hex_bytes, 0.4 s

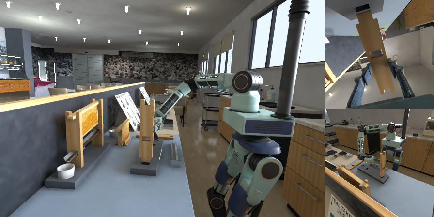R -58 219 756, -8 -9 -99, 100 1 -8, 55. Base. Camera 408, 1 17 99, 100 -4 0

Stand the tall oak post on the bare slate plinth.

8228017FF7F77F07FEABD800800800
